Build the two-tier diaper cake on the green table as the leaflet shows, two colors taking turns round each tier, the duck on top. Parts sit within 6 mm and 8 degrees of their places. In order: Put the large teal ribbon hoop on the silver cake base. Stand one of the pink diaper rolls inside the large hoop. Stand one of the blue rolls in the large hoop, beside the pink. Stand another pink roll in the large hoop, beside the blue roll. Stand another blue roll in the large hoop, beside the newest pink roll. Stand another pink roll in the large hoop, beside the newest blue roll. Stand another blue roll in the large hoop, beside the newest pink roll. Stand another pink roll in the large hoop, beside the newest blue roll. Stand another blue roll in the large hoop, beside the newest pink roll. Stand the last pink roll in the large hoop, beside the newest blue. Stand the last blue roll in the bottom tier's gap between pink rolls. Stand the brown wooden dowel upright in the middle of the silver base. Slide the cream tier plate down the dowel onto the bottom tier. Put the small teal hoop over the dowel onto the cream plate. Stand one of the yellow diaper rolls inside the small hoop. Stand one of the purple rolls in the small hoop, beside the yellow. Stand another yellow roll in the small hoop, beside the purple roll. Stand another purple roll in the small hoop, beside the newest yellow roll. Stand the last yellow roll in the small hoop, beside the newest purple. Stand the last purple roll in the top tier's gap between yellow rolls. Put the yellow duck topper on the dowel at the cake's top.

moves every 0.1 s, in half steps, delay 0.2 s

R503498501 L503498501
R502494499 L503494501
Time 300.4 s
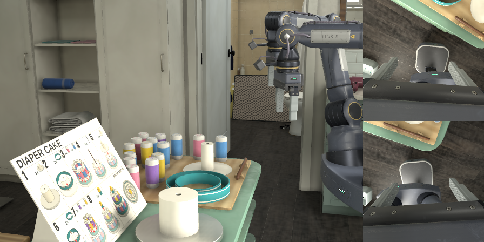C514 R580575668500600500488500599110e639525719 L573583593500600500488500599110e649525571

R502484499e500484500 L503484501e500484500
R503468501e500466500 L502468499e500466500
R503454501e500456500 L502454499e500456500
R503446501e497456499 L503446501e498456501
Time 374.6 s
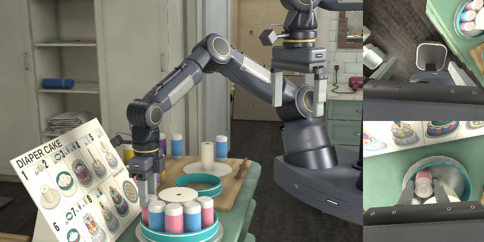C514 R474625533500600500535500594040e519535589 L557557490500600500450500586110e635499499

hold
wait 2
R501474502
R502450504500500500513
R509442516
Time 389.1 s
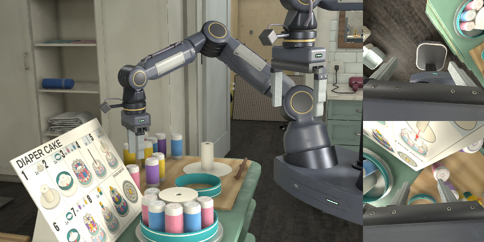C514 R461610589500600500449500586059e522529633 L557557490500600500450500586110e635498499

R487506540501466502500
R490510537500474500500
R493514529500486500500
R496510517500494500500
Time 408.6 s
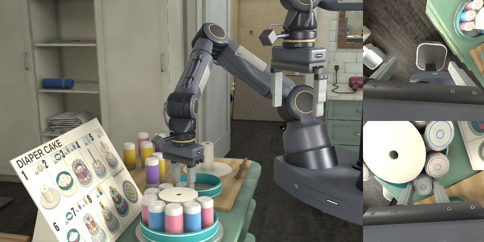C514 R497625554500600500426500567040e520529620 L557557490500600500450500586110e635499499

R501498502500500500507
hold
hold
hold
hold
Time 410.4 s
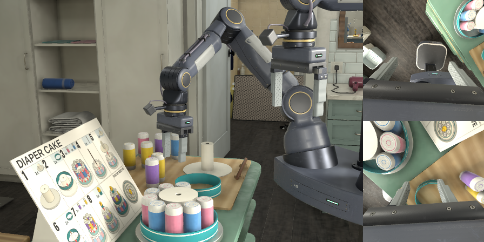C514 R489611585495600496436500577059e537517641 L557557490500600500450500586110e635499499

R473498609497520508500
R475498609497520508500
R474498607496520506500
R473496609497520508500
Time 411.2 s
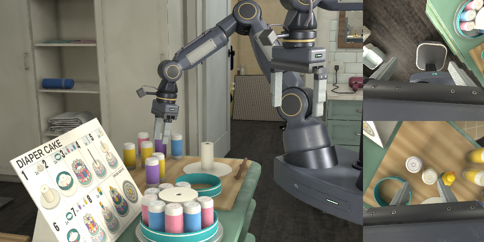C514 R476610632483598492461500592059e552513653 L557557490500600500450500586110e635498499

R473498609499520509500
R475498604498518510500
R475496604498518510500
R475496604499518509500
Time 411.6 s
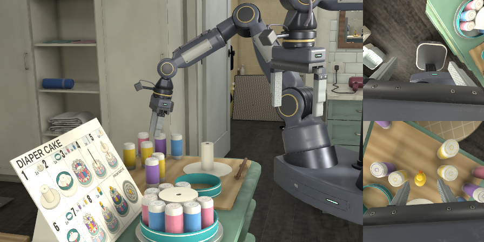C514 R470610655476597493475500597059e553516658 L557557490500600500450500586110e635498499

R474496607499520509500e494532533
R475498609499520509500e492538536
R475500604499518507500e489540535
R476502597501514506500e484542533
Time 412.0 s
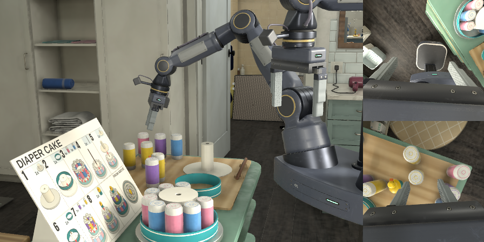C514 R464610678469595496489501599059e552522665 L557557490500600500450500586110e635499499

R479506587502510506500
R484512565502506504500
R492516538
R499510518
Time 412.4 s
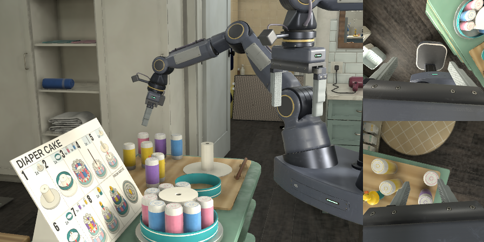C514 R459612697466594498496500600059e548531671 L556557490500600500450500586110e634498499

hold
hold
hold
hold
hold
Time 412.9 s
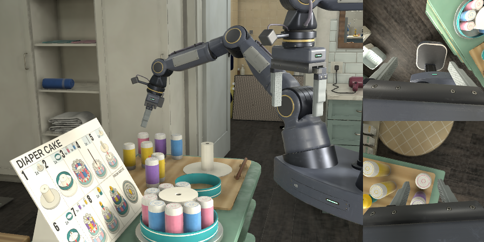C514 R458614699466594499497500600059e547533672 L557557490500600500450500586110e635498499

R503496497
hold
R501496497
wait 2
R504514500
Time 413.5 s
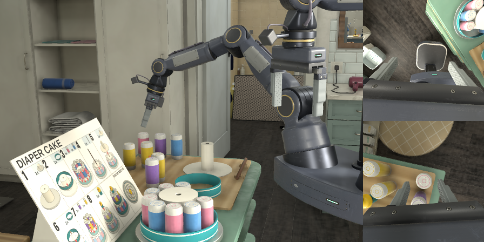C514 R458613699466594499497500600059e547533672 L557557490500600500450500586110e635498499

R504532500
R504546498
R504550498
R504542498
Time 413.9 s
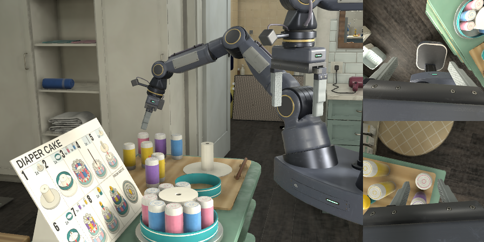C514 R458618699466594499497500600059e546536673 L557557490500600500450500586110e634498499

R502530499
R502514499
hold
hold
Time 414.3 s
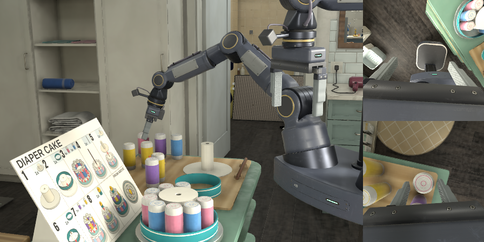C514 R458627699466594499497500600059e545539674 L557557490500600500450500586110e635498499

R504496498500500500475
hold
R502498499
hold
hold
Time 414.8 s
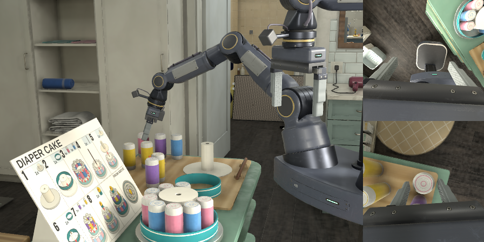C514 R458627699466594499497500600048e545539674 L557557490500600500450500586110e635498499

hold
hold
hold
R502478499500500500492
R502456499
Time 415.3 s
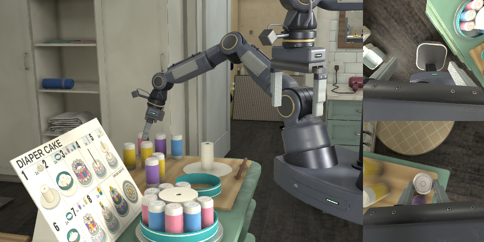C514 R458627699466594499497500600040e545539674 L557557490500600500450500586110e635498499

R502424499
R504406498
R504402500
R505406496e516470487
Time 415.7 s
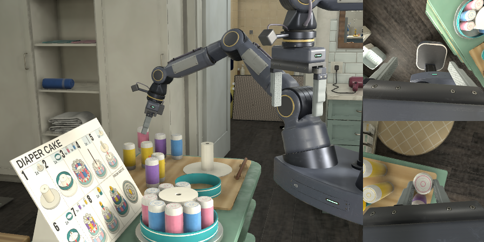C514 R458616699466594499497500600040e547533672 L557557490500600500450500586110e635498499

R510426476
R517446454
R527464425
R533480408500498500500
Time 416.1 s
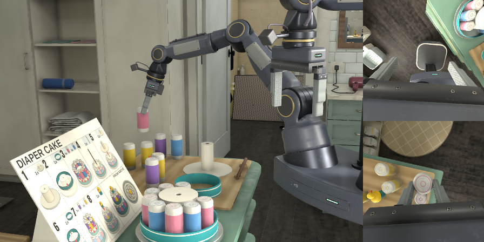C514 R459599695466594499497500600040e551524667 L557557490500600500450500586110e635498499

R536490400500496500500
R536494396500494500500
R535496398500494500500
R537496397498494501500
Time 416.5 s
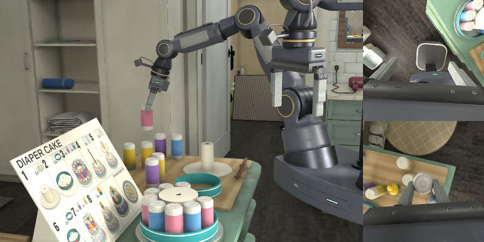C514 R465595678466594499495500600040e557515660 L557557490500600500450500586110e635498499

R537498397
R536498400499496498500
R535496398499494498500
R536496396500494500500
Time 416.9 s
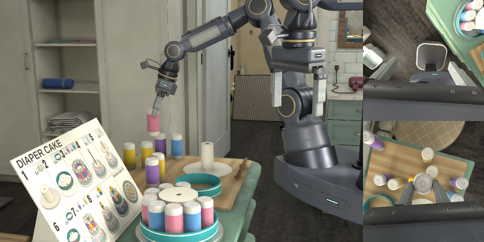C514 R473595654465594497492500600040e564505648 L557557490500600500450500586110e635498499

R538498395500496500500
R535498398500496500500
R536496400498494501500
R536498400498494501500
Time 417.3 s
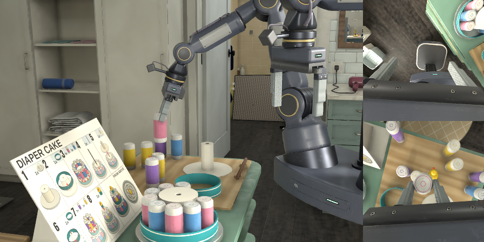C514 R480595631466594497488499599040e569501642 L557557490500600500450500586110e635498499

R533498399500496500500
R535498398499496498500
R535498398499494498500
R537498397e470514511
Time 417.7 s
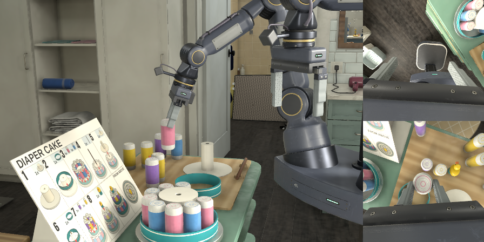C514 R487594609466594495485499599040e569500640 L557557490500600500450500586110e635498499

R535498398498496501500e457518512
R535498398498496501500e444520506
R535498398500494500500e433524496
R535498398e426526484
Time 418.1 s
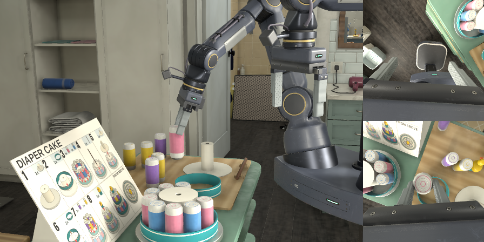C514 R495594587466594494481500598040e560504642 L557557490500600500450500586110e635498499

R534498396498496501500e425528471
R535500398498496501500
R534504405
R529508420500498500500
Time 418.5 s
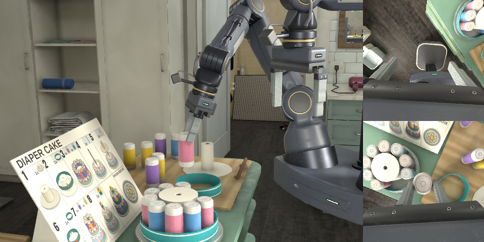C514 R502594565466594493478500598040e544510636 L557557490500600500450500586110e635499499

R521514443
R515518463
R508510483
hold
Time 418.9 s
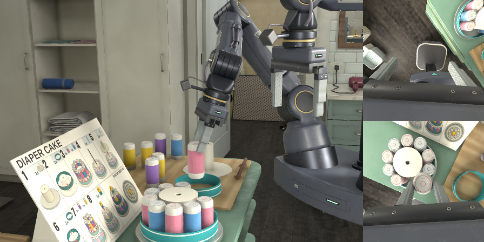C514 R507597550466594493477499597040e535513626 L557557490500600500450500586110e635499499

hold
hold
hold
hold
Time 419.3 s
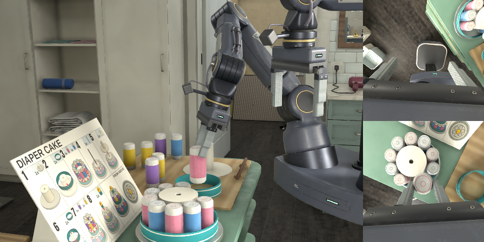C514 R508598548466594492477500597040e535514625 L557557490500600500450500586110e635499499

R502500504
hold
R501500502
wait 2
R501514502
R501534502
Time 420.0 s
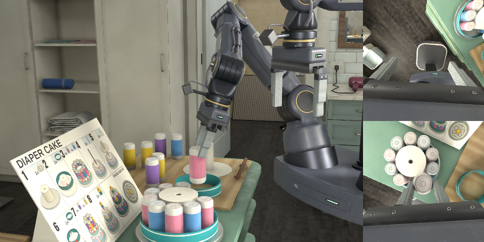C514 R507598549467594492477500597040e535514625 L557557490500600500450500586110e635499499

R503552501e472522490
R503560501
R501562502
R503560501
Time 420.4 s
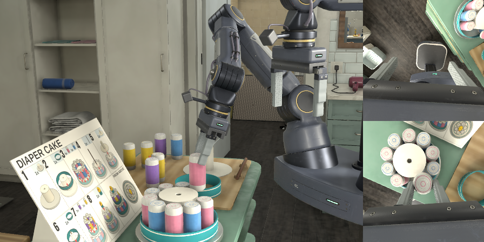C514 R507607549467594492477500597040e530518623 L557557490500600500450500586110e635499499

R503556501
R503552501
R503540501
R503530501e482520493
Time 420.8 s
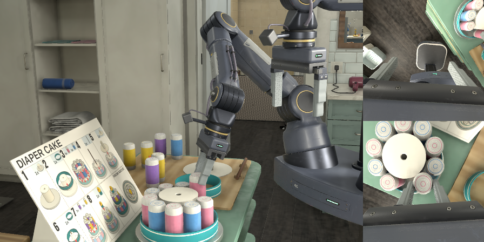C514 R507620549467594492477500597040e525523618 L557557490500600500450500586110e635499499

R503516501
hold
hold
R500500500500500500510
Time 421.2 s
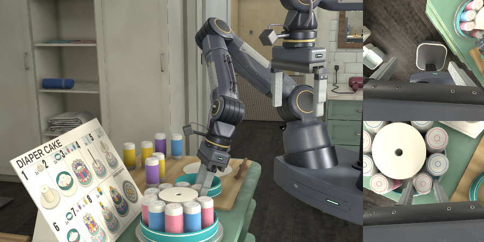C514 R507625549466594492477500597040e522525617 L557557490500600500450500586110e635499499

R500500500500500500507
hold
hold
R503498501
hold
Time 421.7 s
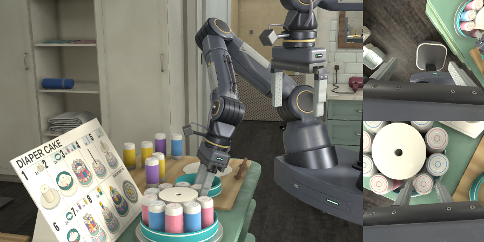C514 R507625549467594492477500597050e522525617 L557557490500600500450500586110e635499499

hold
hold
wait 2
R503476501
R502452504500500500512
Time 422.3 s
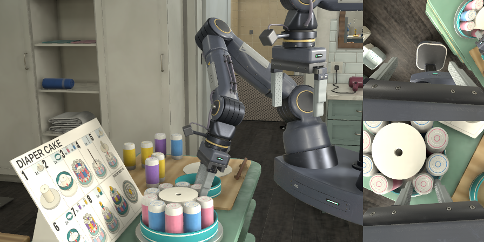C514 R507625549466594492477500597047e522525617 L557557490500600500450500586110e635499499

R500442515
R499448533
R495460565501502497500
R493474592502502495500e554468577
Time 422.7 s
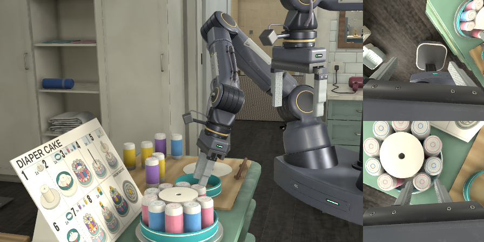C514 R507616551466594492477500597050e527521621 L557557490500600500450500586110e635499499

R493486605501504493500e561472576
R491494606501504491500
R492498608502506490500
R493498605503506492500
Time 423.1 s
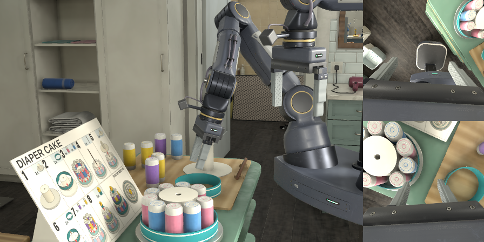C514 R505611573471596493479500598059e543512639 L557557490500600500450500586110e635499499

R492496603501504493500
R491496606501504493500
R493498607503506492500
R493498607503506492500
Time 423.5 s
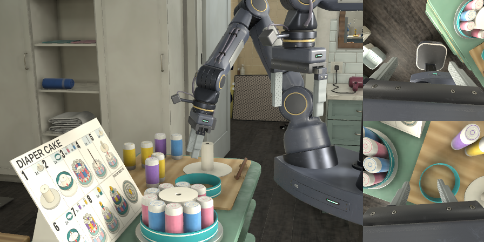C514 R503611596477597495483501599059e558506644 L557557490500600500450500586110e635499499

R493496605501504493500
R492496608501504491500
R492496608502504490500
R493498605503504492500e505504513
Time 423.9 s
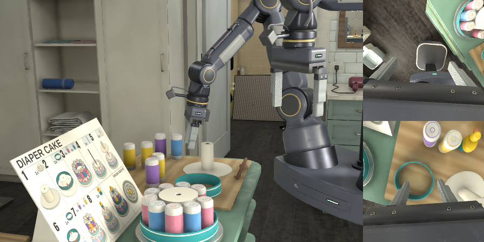C514 R501611619483598497487501599059e567503644 L557557490500600500450500586110e635499499

R492498610503504492500
R493498607501506493500
R493496605501506493500
R493496607502504490500
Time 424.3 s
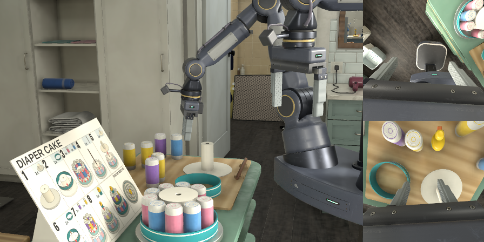C514 R499610642489599498490501600059e567504647 L557557490500600500450500586110e635499499

R493498607502504490500
R493498605501506493500
R492498608501506493500
R492500603501504493500e484536548
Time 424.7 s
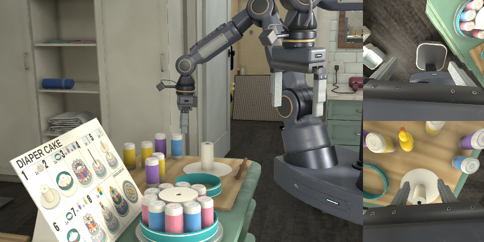C514 R496610665495600499494501600059e564508654 L557557490500600500450500586110e634499499

R493504596502504495500e485538548
R496508587
R498512562501502497500
R499516538
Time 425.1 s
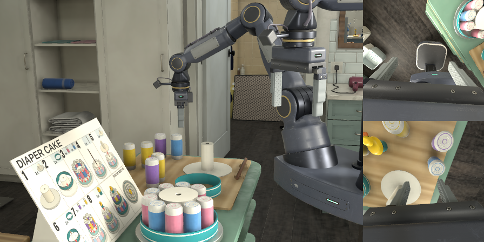C514 R494611686499600500497500600059e561516663 L557557490500600500450500586110e634498499

R500510515
hold
hold
hold
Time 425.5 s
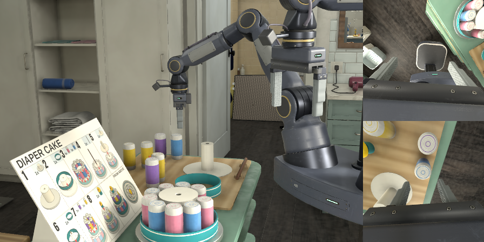C514 R494614691500600500497500600059e559519666 L557557490500600500450500586110e634498499

R503498501
R503506501
R504522498
R504538498
R502550499
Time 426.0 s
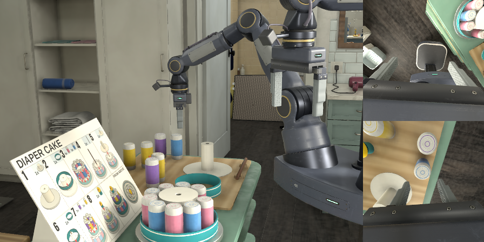C514 R494615691500600500497500600059e559520667 L557557490500600500450500586110e634498499

R502546499
R504534498
R504520498
hold
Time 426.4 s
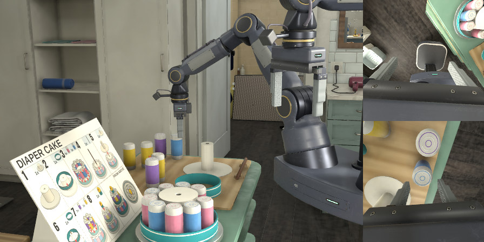C514 R494625691500600500497500600059e556524670 L556557490500600500450500586110e634498499

hold
R502496499500500500473
hold
hold
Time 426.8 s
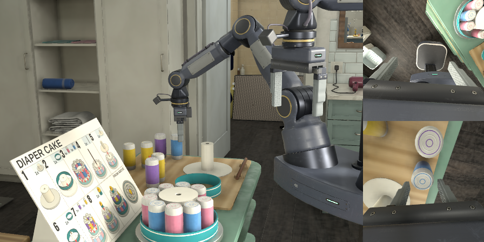C514 R494627691500600500497500600059e556525670 L557557490500600500450500586110e634498499

hold
hold
hold
hold
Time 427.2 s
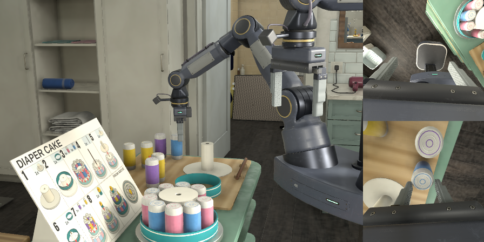C514 R494627691500600500497500600041e556525670 L557557490500600500450500586110e634498499

hold
hold
R504498498501500502492
hold
hold
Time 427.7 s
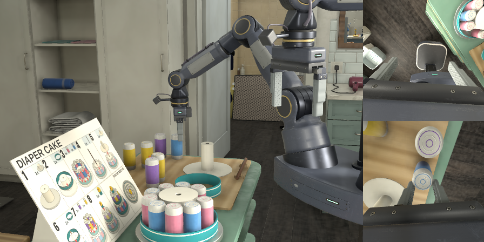C514 R494627691500600500497500600039e556524670 L557557490500600500450500586110e634498499

hold
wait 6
R504476498
R504452498
R504422498e520470481
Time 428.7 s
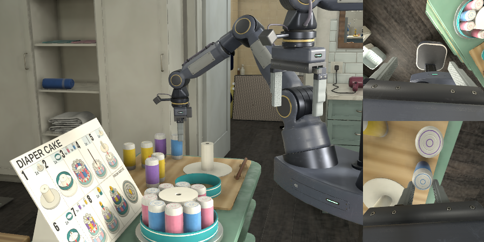C514 R494625691500600500497500600039e556524669 L556557490500600500450500586110e634499499

R504404498e524466475
R502398499e521466472
R501408493
R506430469
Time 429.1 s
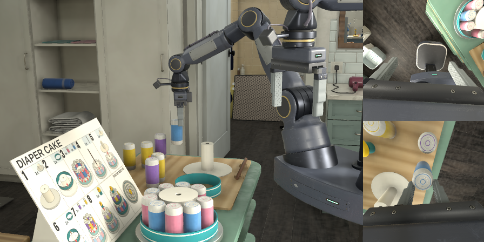C514 R494607690500600500497500600039e561516664 L557557490500600500450500586110e634499499

R512450441
R515468413500498500500
R517482397500496500500
R518492390
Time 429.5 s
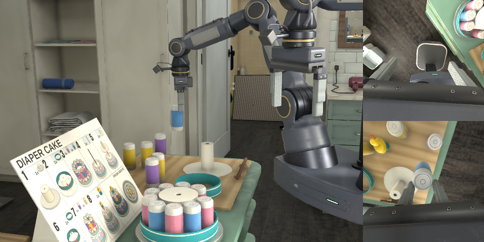C514 R496595679500600500497500600039e565508655 L557557490500600500450500586110e634498499

R518496390497496499500
R518496388
R517496393500498500500
R519498392500496500500
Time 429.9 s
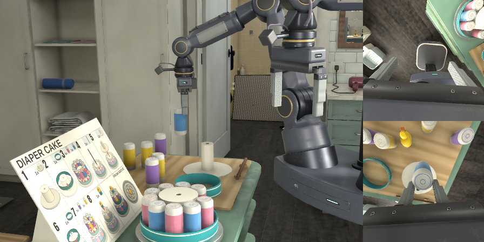C514 R499594655500600500494500600039e569502644 L557557490500600500450500586110e634498499

R518498390
R518498390498496501500
R519498392
R518498390500496500500
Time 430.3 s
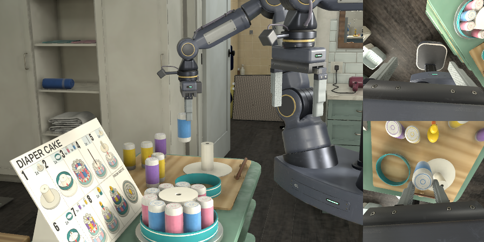C514 R503594631500600500492500600039e572500640 L557557490500600500450500586110e634498499

R517498393
R518498390497496499500e462520527
R517498393
R517498393498498501500
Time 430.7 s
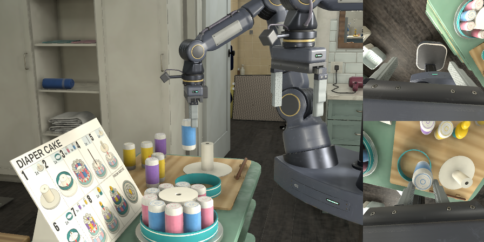C514 R506594611500600501490499599039e570501641 L557557490500600500450500586110e635498499

R517498391500496500500
R517498391
R518498388498498501500
R517498393498496501500e416536462
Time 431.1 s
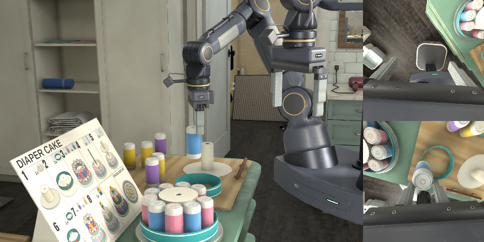C514 R509594584500600501487499599039e551509644 L557557490500600500450500586110e635498499

R518496390e417538448
R517498391498496501500e425534432
R517500393e438530422
R518504399e448530418
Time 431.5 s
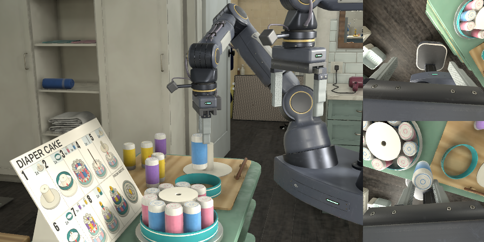C514 R513594560500600500484500599039e534517633 L557557490500600500450500586110e635498499

R516508410500498500500
R511514434
R507516460
R504510483
